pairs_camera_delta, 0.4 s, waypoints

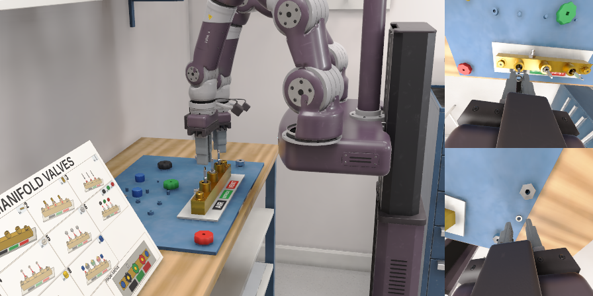R -9 -2 1784, 2 96 30, -32 -28 91, 30. L -46 27 1408, 2 95 30, 34 -29 90, 15. Base. Camera 590, -2 -95 -30

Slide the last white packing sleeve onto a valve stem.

R: position x=+0 y=+20 z=+6 rotation rx=+0.2 ry=+0.0 rz=+0.1 | L: position x=+0 y=+18 z=+6 rotation rx=+0.0 ry=-0.6 rz=+0.0 grip=-4 | base forward=+0 left=+0 turn_left=+0.0
